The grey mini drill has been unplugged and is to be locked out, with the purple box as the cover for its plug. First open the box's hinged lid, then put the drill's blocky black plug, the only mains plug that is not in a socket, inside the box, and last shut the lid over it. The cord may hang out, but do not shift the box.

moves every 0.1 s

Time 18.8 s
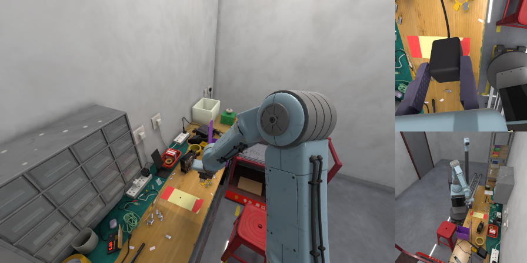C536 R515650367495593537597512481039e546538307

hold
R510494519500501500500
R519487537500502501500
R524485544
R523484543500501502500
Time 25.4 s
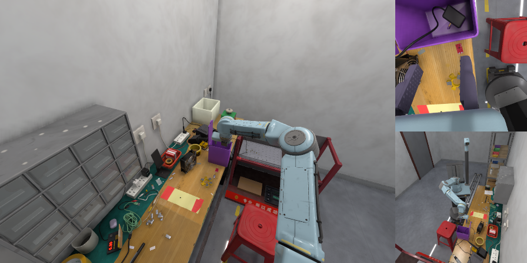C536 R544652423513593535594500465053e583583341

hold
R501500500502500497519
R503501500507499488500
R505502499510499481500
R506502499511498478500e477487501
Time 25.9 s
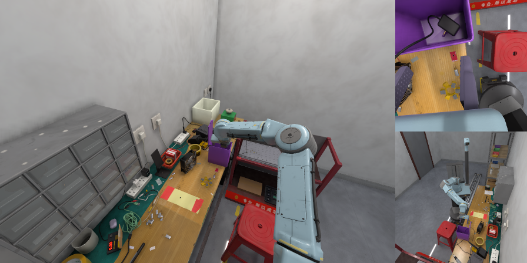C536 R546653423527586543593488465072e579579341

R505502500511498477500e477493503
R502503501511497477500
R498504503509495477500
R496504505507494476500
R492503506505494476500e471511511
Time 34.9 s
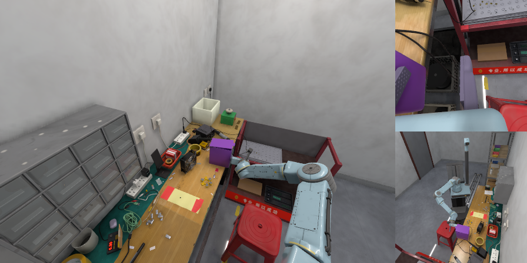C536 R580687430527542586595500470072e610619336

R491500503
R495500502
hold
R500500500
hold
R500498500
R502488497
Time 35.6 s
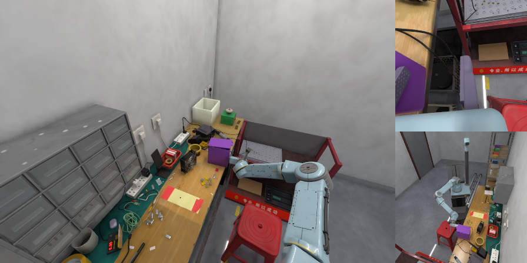C536 R578687431527542586595500470072e609619337

R504475494500499500500
R503465493
R500462494
R498462496
R498465497
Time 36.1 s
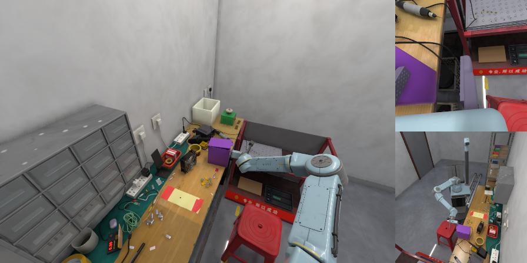C536 R578669428527542587596500471072e611604333

R498470499
R497471501
R493468502
R487463504e490474497
R482461506
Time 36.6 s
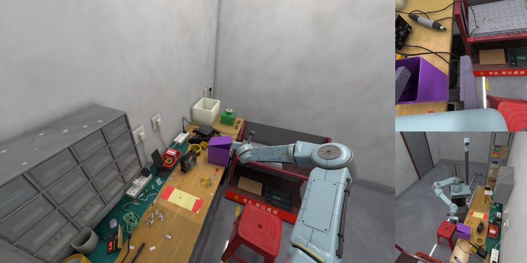C536 R575652428527542587596500471072e608590330

R478462508
R472466509
R468470511
R466476512e474490510
R464481512e474496512
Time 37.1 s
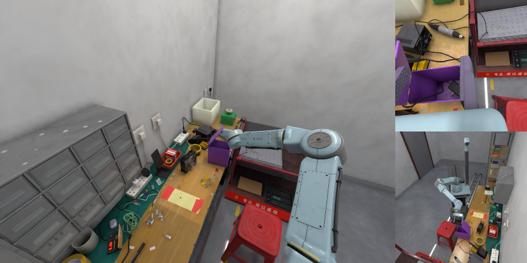C536 R561635433527542587596500471072e595579333

R465488512
R468493511
R474497508
R479499506
R488499504
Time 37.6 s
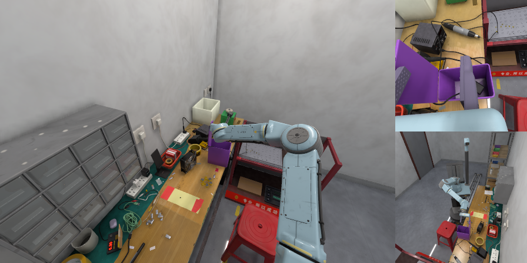C536 R543630439527542586595500470072e582579339

hold
hold
hold
R495502480499497491460e500491495
R489505461497494482500e496481491
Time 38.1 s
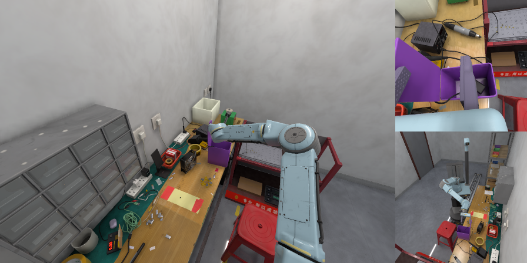C536 R541630436527542587596495472069e581578339

R484508462496492475500e486483495
R481513476495492472500e476492503
R477518489494491470500e471502510
R476518497495491470500e469508514
R476520502495491470500e468512515
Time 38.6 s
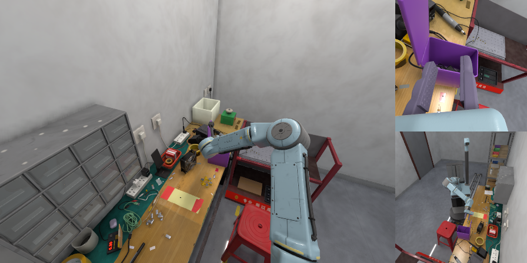C536 R531638424533534588583446489032e570575341

R476521503494491470500e468515515
R476520503495491470500e470516513
R477521504495491470500e471517512
R479524506495491470500e472519511
R481526507495491471500e475522511
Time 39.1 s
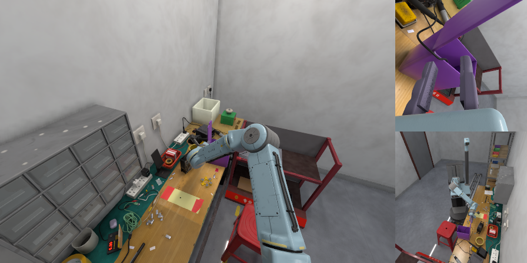C536 R518650427534523591540409508032e553584348

R486529509495491473500
R490529510495492476500
R495520507497495485500
hold
hold
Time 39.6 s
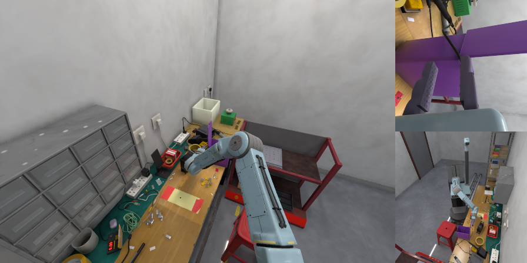C536 R513661430531517594505401516032e545594352

hold
R502501507
R505502514
R506504517
R505503516
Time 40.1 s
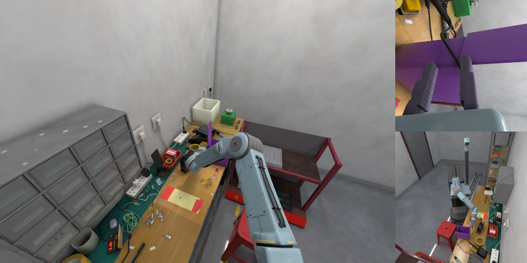C536 R515661434531517593506402517032e546596352

R503502510
R501501503
hold
hold
hold
R500500500500500500468
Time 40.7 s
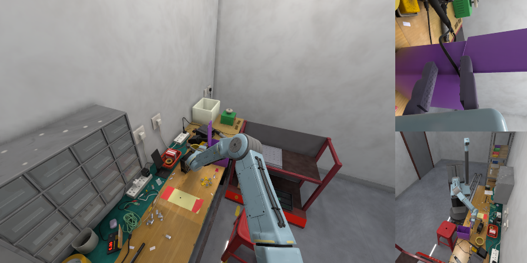C536 R516662438531517594506402517032e546597353

hold
hold
hold
hold
hold
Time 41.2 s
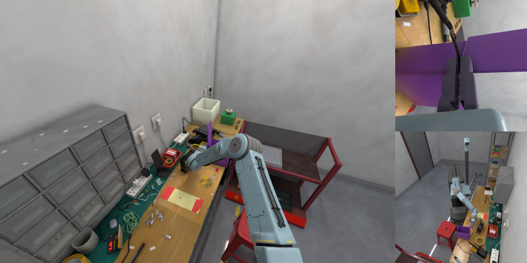C536 R516662438531517594506402517003e546597353

R500499499
R498495494
R496490489
R497484490e503486495
R500479493e505483494
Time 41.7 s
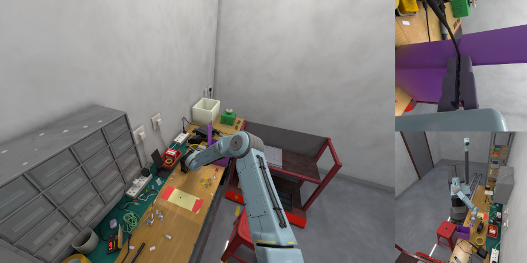C536 R515658434531518594506402517002e546593352

R502477495e505481493
R501479495e504483494
R501494490
R500510484
R499519484
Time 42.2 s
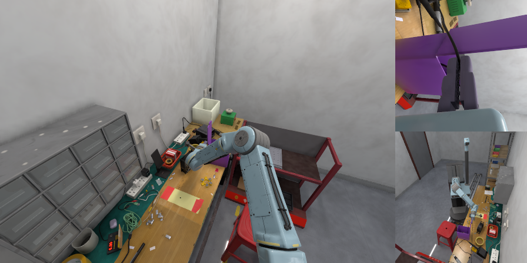C536 R515653429531518594506402517002e548587349

R500522487
R501524491
R501522495
R501514497
hold
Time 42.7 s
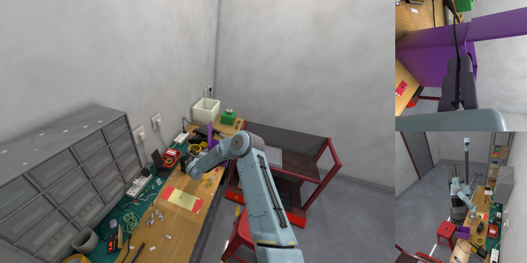C536 R516664425531517594506402516002e546593351

hold
hold
R500500500500500500540
R500500500500500500540
R499500500500500500540
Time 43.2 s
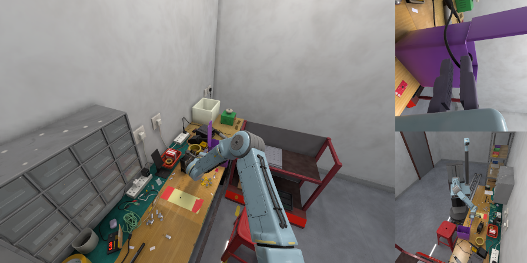C536 R516664425531517594506402516016e546593352

R500500500500500500540
R500500500500500500540
R500500500500500500535
hold
hold
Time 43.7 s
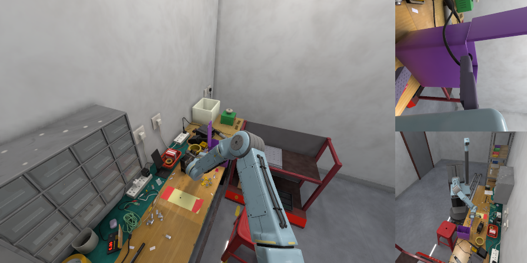C536 R516664425531517594506402516072e546593352

R500499499
R499495489500501500500
R500490480501502502500e502490496
R514486480505506507500
R532485485508510512500
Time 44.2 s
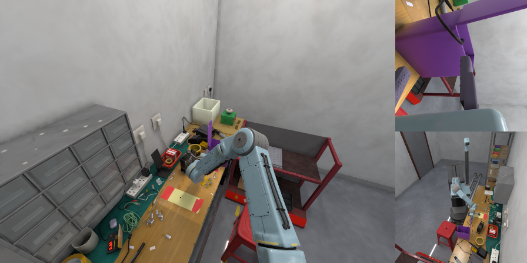C536 R520659417535516592514402511072e548589350

R539483488509512514500
R540483490509512514500e521487494
R538483500509512514500e521491495
R536485510509512514500e519495496
R531485517509511513500
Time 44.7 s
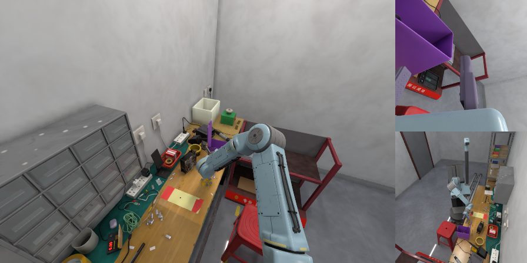C536 R538651416550512586537408491072e559583347

R528487519508510512500
R517492513505506507500
hold
hold
R500500500500500500500
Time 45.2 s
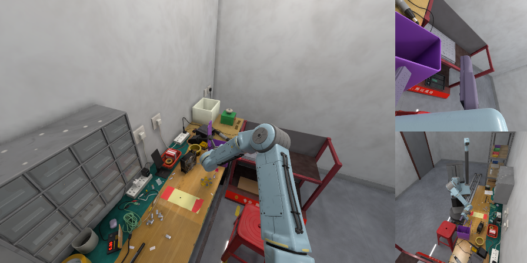C536 R546647422556512582546413480072e562582346

R498500501500500499500
R490497506499498494500
R481495511498495488500
R477496512497495486500e485508505
R479497509497496486500
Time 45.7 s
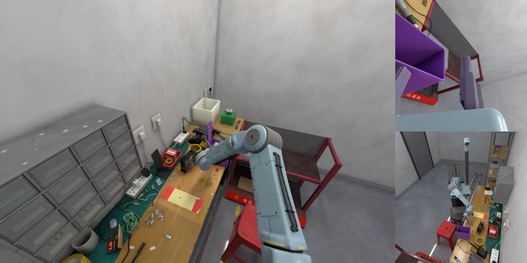C536 R538645426553505584532406486072e557584348

R481498508496496487500
R481498507496496487500
R482499506496497487500
R481499506496497487500
R481498507496497487500
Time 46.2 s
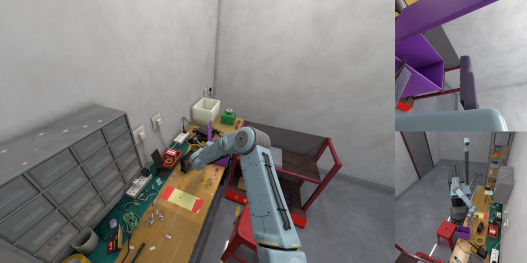C536 R528645430548499588508400494072e549587349

R481498507496497487500
R482499507496497487500
R483499506496497488500e491505502
R489499503497498493500
hold
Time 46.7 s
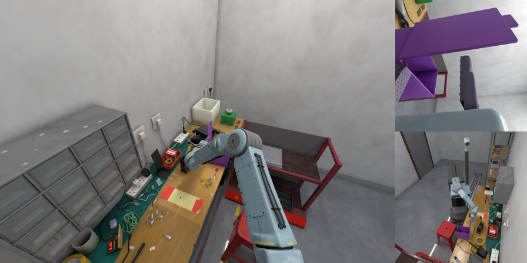C536 R520644432544496590489401501072e543589350

hold
hold
hold
R506499498500501501500
R510498497
R504497499500500498500
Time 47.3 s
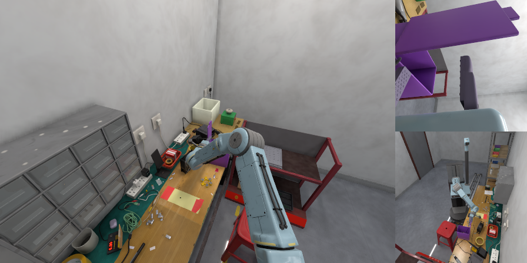C536 R523643432545496589490401501072e544588350

R493497503498499494500
R486499505496498491500
R486500506495498489500
R485502508492497484500
R484503509488497481500
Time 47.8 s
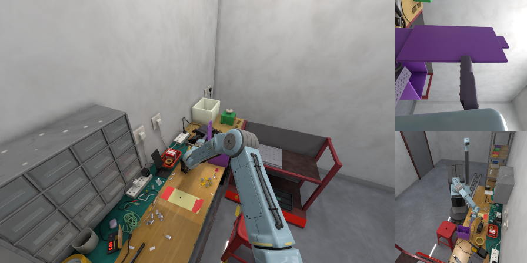C536 R516643435540496592467406510072e539589350

R492503512482501490500
R500503514479506500500e502496498
R503501509485506503500
hold
hold
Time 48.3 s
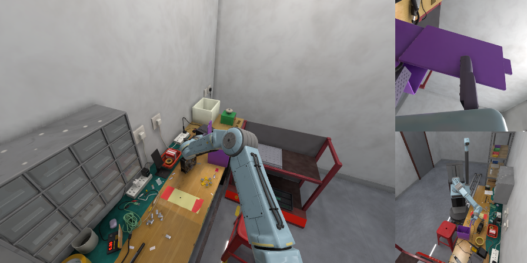C536 R515644439546516587466412534072e538587349

R500500500
R501500501501500501500
R505499500501502506500
R509498499502504512500
R512498498504505515500
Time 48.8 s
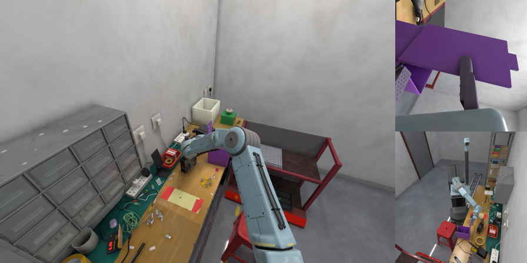C536 R517644439546519586475409533072e540586349

R512499497505504517500
R513500496505504519500
R514500496506504520500e520494498
R515502496506503521500e523495498
R516503495506503523500e524494497
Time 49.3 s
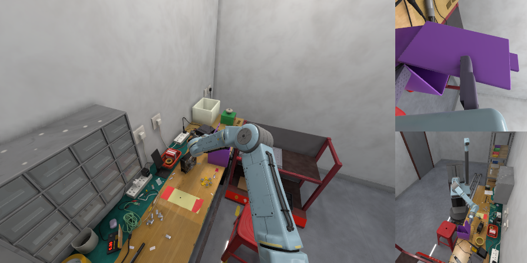C536 R525644437544528586516404523072e549583348

R516504495506504524500e523495497
R515506496505505524500e522498498
R515509496503507523500e521500498
R513510496502508523500
R512511496499508523500
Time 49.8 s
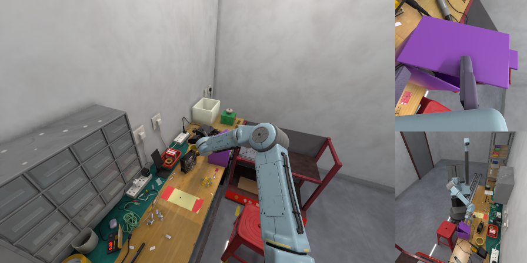C536 R533648435539540583559420511072e561582346

R512512497496508523500
R511513497494509522500
R509515498492508522500e521506499
R507515498491507522500e524508498
R508515498491506522500e525510498
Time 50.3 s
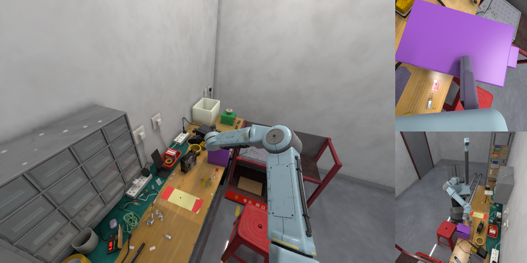C536 R538656433528565570588453509072e572584345

R506514498491505523500
R505513499492504522500
R503512499495502514500
R501511500
R499511500
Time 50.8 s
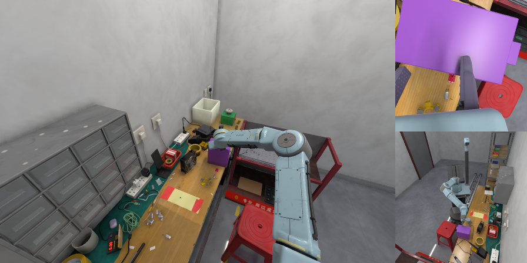C536 R540661433513576563597478507072e581588345

R499514500
hold
R499512500
hold
hold
R500501500
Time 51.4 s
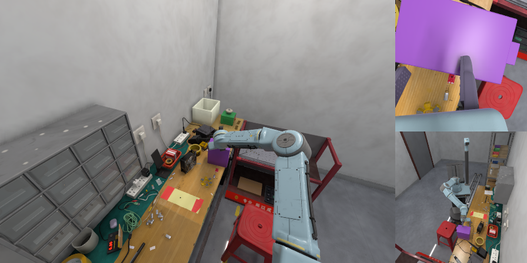C536 R540662433513576564597477507072e581589345

R500491499e502495497
R503480495e506489493
R508475488e509480487
R515477481501500499500e514474481
R522479475503500499500e519473477
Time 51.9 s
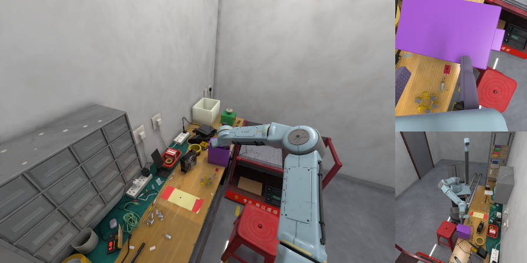C536 R545651426513576564597477507072e585580339

R530482474505500498500e524475473
R535485477507500497500e526480473
R537486479509500497500e527483472
R538486479510500497500e528487471
R538486479510500497500e528490470
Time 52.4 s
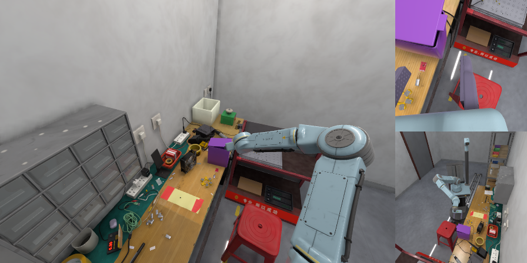C536 R564643414517564575596471504072e599570324

R535487481509500497500e526493472
R521492488505500498500e516496483
hold
R500500501
hold
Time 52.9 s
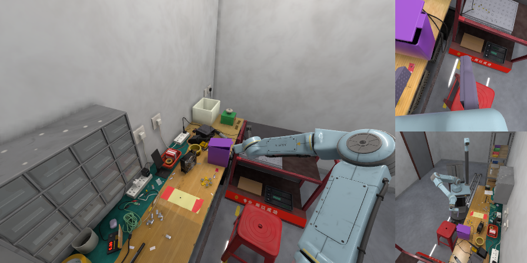C536 R571640410518559579595469502072e607568316

hold
hold
R482504506505509501462
R464507512509518502500
R453509515510521502500e452514546
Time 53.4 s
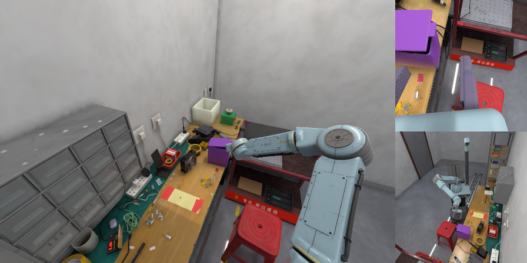C536 R562642413530553579594471483072e600570323

R457507512511521502500e448515542
R457508512511521503500e442517539
R455509513511521502500e437518535
R458510512510521502500e438520530
R461511512510520502500e438524526
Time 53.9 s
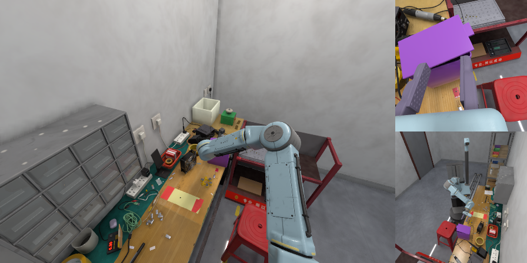C536 R539646420558540571581483444035e568580344

R464515513509518502500e443527521
R469517513508516502500e448530517
R473519513508515502500e453533513
R476521513507513501500
R478521513506512501500
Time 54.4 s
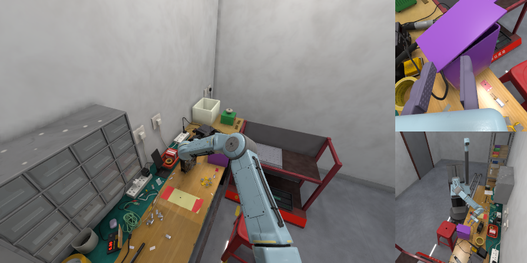C536 R524656427575533557561496421034e541596352

R480519513506511501500
R488512508504507501500
hold
R501499500
hold
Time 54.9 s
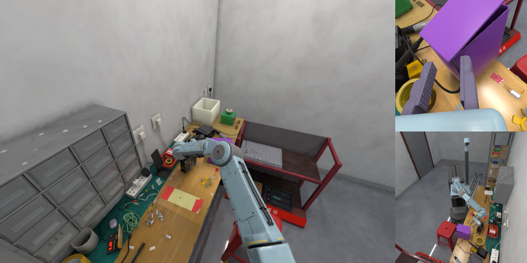C536 R519660430580531552554500416034e530606353

R500501501
R504504502
R507507505
R508508507
R507508506
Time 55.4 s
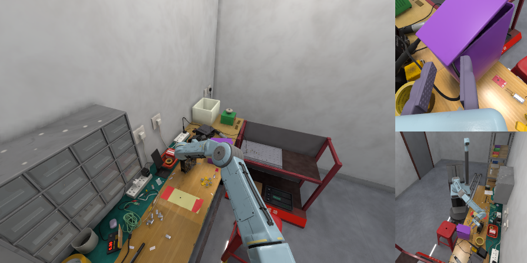C536 R522663432580531552555500416034e531609354

R505506503
R502502501
hold
hold
R496500502500500500481
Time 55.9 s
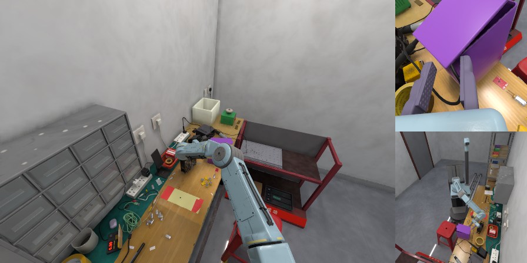C536 R523664433580531552555500416034e532610354

R493500503
hold
hold
R500500500500500500496
hold
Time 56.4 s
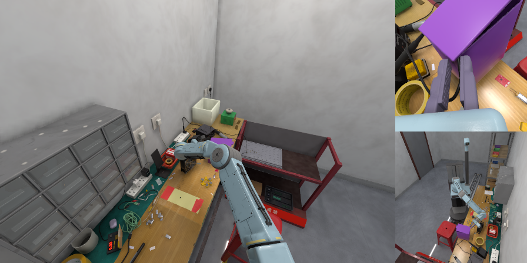C536 R521664433580531552555500416013e530611354

hold
hold
R498500501500500500493
R496500502500500500493
R497500502500500500494
hold
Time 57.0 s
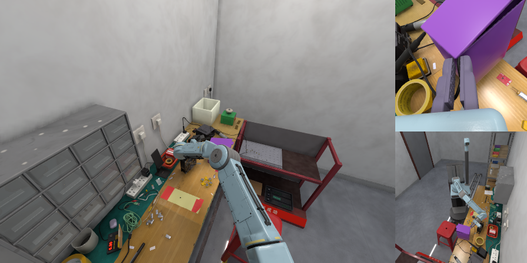C536 R520664434580531552555500416007e529612354

R500500500
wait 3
R499500500500500500497
R498500501
hold
hold
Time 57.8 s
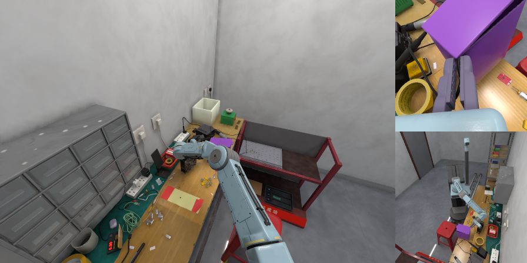C536 R519664434580531552555500416006e528613354

hold
R500500500500500500505
hold
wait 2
R500500499
R501500496e506499501
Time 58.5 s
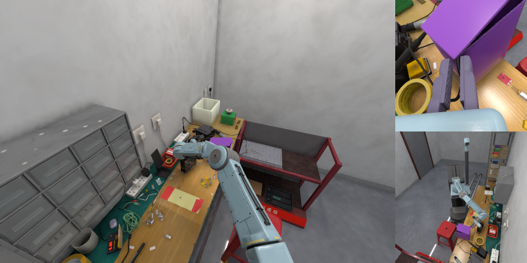C536 R519664434580531552555500416011e528612354

R501500496
R501500498
hold
hold
R498500503500500500494
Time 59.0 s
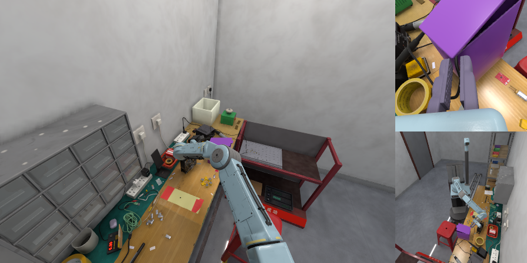C536 R519664433580531552555500416011e530612354

R497500504
R498500503
hold
hold
hold
R500500499500500500525
